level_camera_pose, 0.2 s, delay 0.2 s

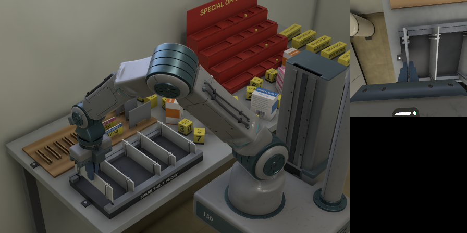R -231 1031 1151, -4 100 4, 72 0 69, 3. Base. Camera 1115, 0 58 81, 100 0 0
R442758538496600504572500569003 B500500500

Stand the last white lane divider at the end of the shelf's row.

R442759538495600504572500569000
